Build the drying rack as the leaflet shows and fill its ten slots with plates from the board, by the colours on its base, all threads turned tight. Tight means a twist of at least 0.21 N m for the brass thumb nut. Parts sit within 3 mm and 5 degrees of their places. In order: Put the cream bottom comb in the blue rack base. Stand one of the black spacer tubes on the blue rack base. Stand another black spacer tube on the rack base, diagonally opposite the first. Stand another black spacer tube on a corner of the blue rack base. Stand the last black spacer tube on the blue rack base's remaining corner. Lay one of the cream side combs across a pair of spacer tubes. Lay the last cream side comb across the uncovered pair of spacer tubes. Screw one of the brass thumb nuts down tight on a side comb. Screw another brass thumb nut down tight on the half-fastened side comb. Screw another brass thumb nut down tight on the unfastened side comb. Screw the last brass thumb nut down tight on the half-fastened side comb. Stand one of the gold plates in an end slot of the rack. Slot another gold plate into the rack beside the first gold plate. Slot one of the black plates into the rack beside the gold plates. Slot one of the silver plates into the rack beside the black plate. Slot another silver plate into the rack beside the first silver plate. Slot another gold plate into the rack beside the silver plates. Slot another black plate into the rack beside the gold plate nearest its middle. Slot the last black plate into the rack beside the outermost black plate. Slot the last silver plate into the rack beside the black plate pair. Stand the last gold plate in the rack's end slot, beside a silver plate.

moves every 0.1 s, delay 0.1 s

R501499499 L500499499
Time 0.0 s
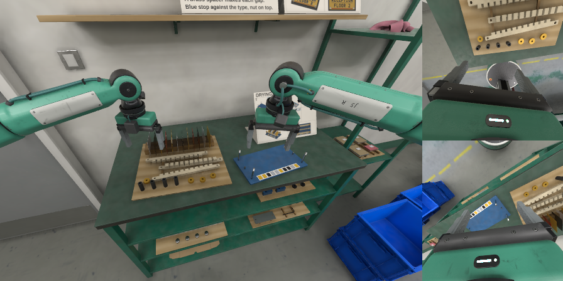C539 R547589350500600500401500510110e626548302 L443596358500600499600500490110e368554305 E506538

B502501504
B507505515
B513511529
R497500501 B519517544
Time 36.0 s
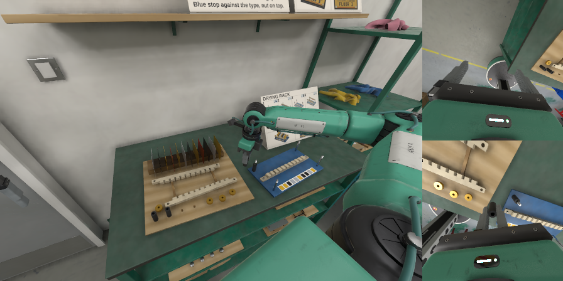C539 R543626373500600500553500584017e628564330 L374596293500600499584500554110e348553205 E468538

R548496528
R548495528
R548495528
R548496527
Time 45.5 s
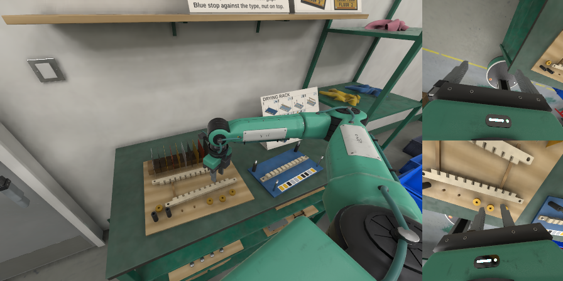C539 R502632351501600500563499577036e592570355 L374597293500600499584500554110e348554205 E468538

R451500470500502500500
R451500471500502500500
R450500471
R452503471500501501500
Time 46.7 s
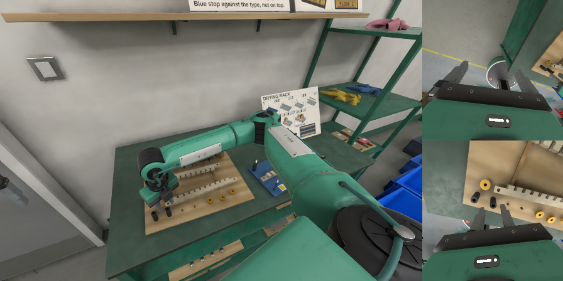C539 R461640326501600500567499574036e547578362 L375595293500600499584500554110e348553205 E468538

hold
hold
R502500500
R503500500
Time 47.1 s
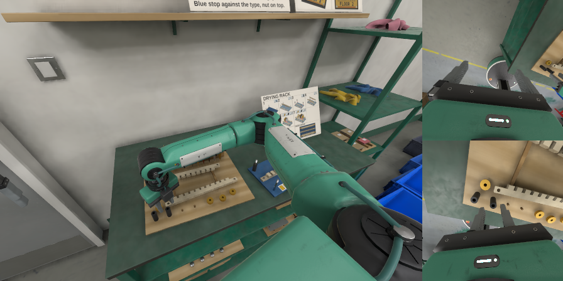C539 R461640326501600500567499574036e547578362 L375596293500600499584500554110e348553205 E468538

hold
hold
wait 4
R501506499
R501513499
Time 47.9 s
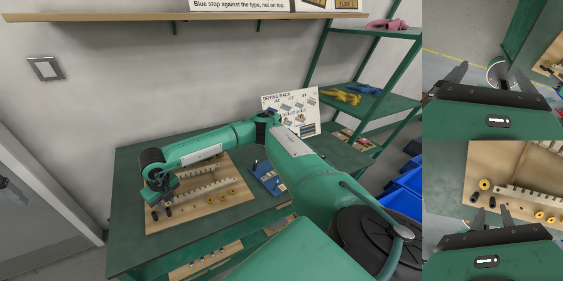C539 R462641326501600500567499574036e547579362 L375596293500600499584500554110e348553205 E468538

R501518500
R501518500
R501516499
R501511499
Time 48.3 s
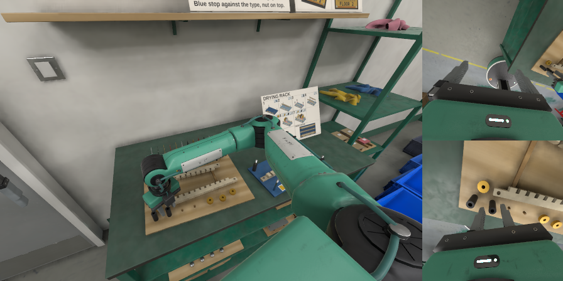C539 R462648326501600500567499574036e547582361 L375596293500600499584500554110e348553205 E468538

R501505499
R501501500
hold
R501499500500500500472
hold
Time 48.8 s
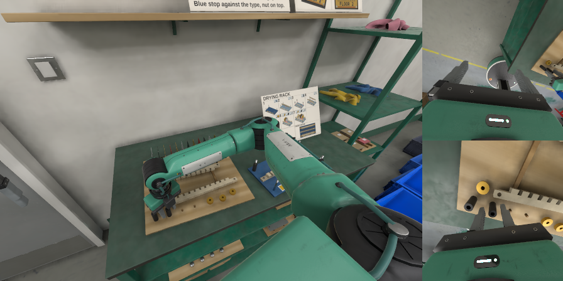C539 R462650326501600500567499574036e547583361 L375596293500600499584500554110e348553205 E468538

hold
hold
hold
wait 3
R502488499
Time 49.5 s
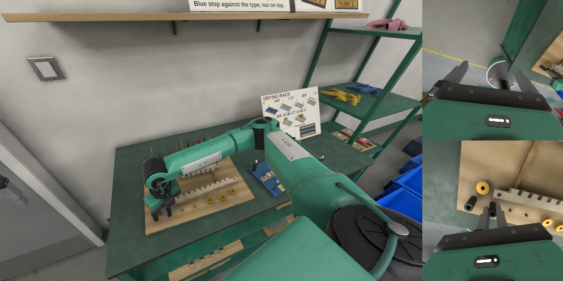C539 R462650326501600500567499574016e547583361 L375596293500600499584500554110e348553205 E468538

R505476500
R519470504
R536473508
R548478511
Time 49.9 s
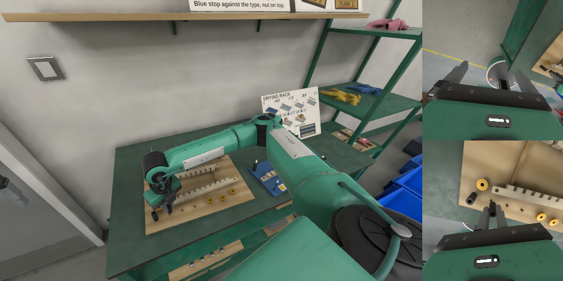C539 R465643327501600500567499574016e551580362 L375596293500600499584500554110e349553205 E468538

R552484512500499500500e556485497
R552488512
R552489512
R553490512499499499500
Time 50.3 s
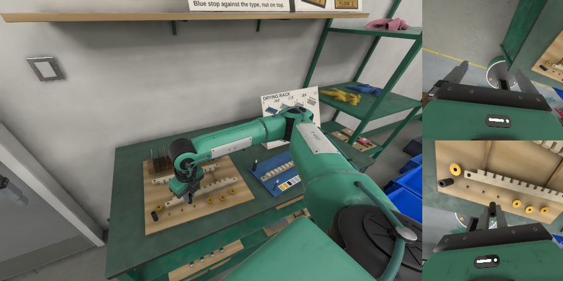C539 R487635333500600500566500575016e579573359 L375595293500600499584500554110e348553205 E468538

R553490513
R552491512
R553491512
R552491512500499500500
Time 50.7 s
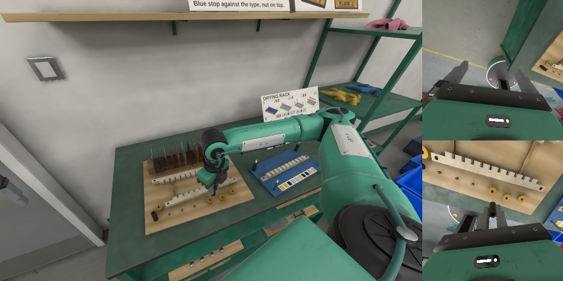C539 R509631339500600500565500576016e604569349 L375595293500600499584500554110e348553205 E468538

R552491512
R552491512
R552491512500499499500
R552491512
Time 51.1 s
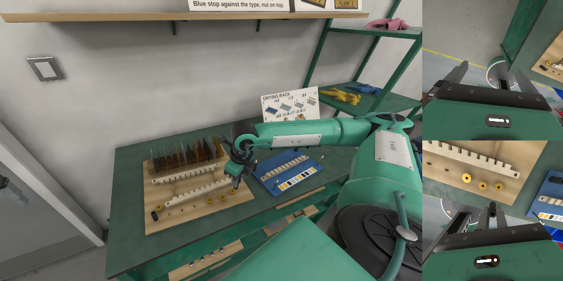C539 R528628344500600499565500576016e621567337 L374595293500600499584500554110e348553205 E468538

R552491512
R552492512
R552494512500499500500
R551497512e524496459
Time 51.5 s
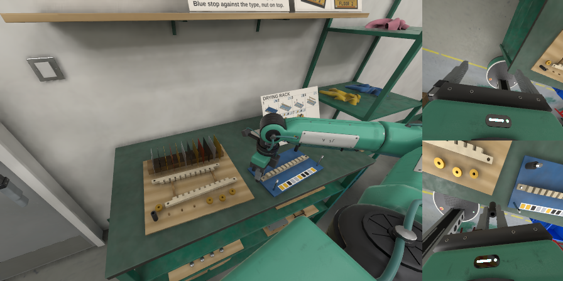C539 R552624350500600499564500577016e640562313 L374595293500600499584500554110e348553206 E468538

R548501511e518499464
R535508508
R520513504
R508512501
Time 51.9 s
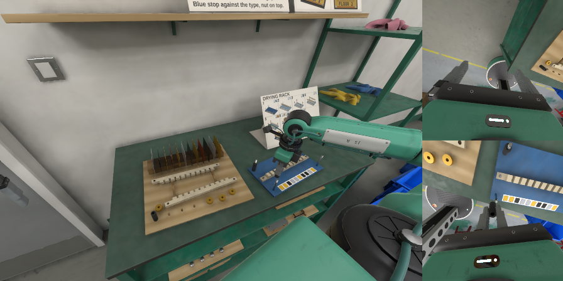C539 R569626354500600499563501577016e645561302 L374596293500600499584500554110e348554206 E468538

R502507501
hold
hold
R500499498
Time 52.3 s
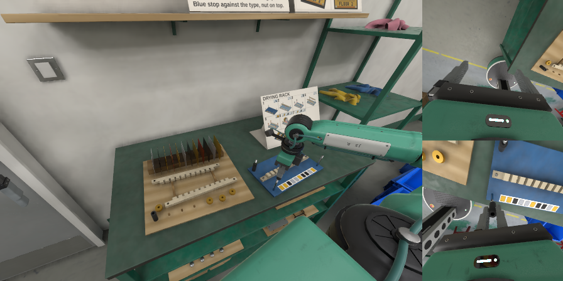C539 R570629355501600499563500577016e646561301 L374596293500600499584500554110e348553206 E468538

hold
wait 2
R499499499
R499499498
R499499498
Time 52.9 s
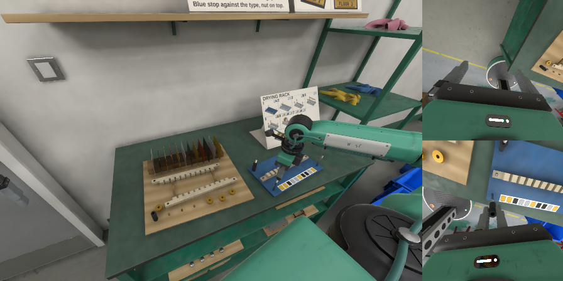C539 R570629355500600499563500577016e645561302 L374596293500600499584500554110e348553206 E468538

hold
hold
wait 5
R499501500
R499503500
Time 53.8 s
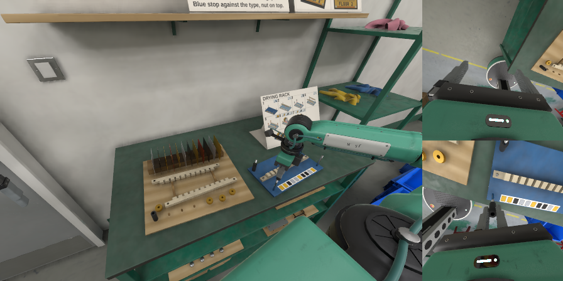C539 R570629355500600499563500577016e645561302 L374596293500600499584500554110e348553206 E468538

R499503500
R500502500
R500502499
R500504499
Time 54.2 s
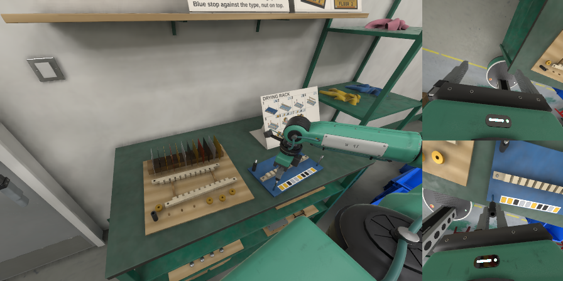C539 R570631355501600499563500577016e645561302 L374596293500600499584500554110e348553206 E468538

R500506499
R500507499
R500507499
R500508499
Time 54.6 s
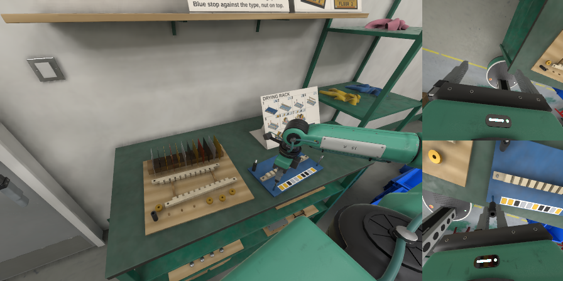C539 R570634355501600499563500577016e645561303 L374596293500600499584500554110e348553206 E468538

R500506499
R500504499
hold
hold
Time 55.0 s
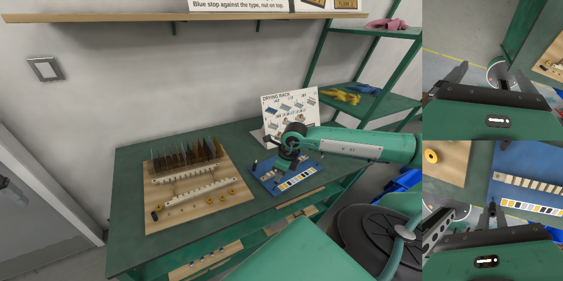C539 R570637355501600499563500577016e644561304 L374596293500600499584500554110e348553206 E468538

hold
R500508499
R500518499
R500525499
